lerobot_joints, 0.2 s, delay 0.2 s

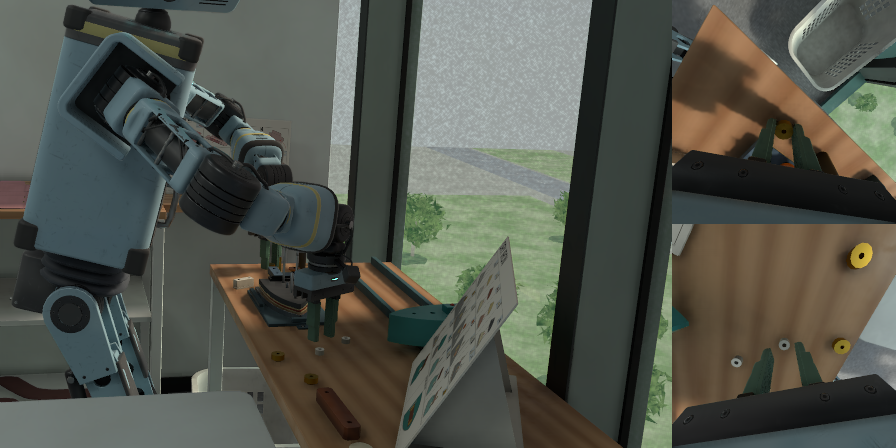R joints 67 61 -81 113 65 -77 -74, 373 -304 842, 0 0 -100, -78 -62 0, 31. L joints 72 60 -97 122 58 -71 17, 315 269 815, 0 0 -100, 79 62 0, 23. Torso joints 497. Base. Camera 160 -1873 1394, 14 97 -21, 99 -13 6
{"right_j1.pos": 67.0, "right_j2.pos": 60.8, "right_j3.pos": -81.2, "right_j4.pos": 113.2, "right_j5.pos": 65.2, "right_j6.pos": -76.6, "right_j7.pos": -74.2, "right_grip.pos": 28, "left_j1.pos": 71.7, "left_j2.pos": 59.8, "left_j3.pos": -96.8, "left_j4.pos": 121.8, "left_j5.pos": 57.6, "left_j6.pos": -71.1, "left_j7.pos": 16.8, "left_grip.pos": 21, "t1.pos": 497.5, "forward.pos": 0.0, "left.pos": 0.0, "turn_left.pos": 0.0}

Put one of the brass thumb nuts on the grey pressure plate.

{"right_j1.pos": 66.8, "right_j2.pos": 60.6, "right_j3.pos": -81.4, "right_j4.pos": 112.8, "right_j5.pos": 65.2, "right_j6.pos": -76.4, "right_j7.pos": -74.4, "right_grip.pos": 28, "left_j1.pos": 78.8, "left_j2.pos": 58.2, "left_j3.pos": -94.2, "left_j4.pos": 125.1, "left_j5.pos": 65.4, "left_j6.pos": -77.9, "left_j7.pos": 18.3, "left_grip.pos": 13, "t1.pos": 498.7, "forward.pos": 0.1, "left.pos": -0.1, "turn_left.pos": 0.0}
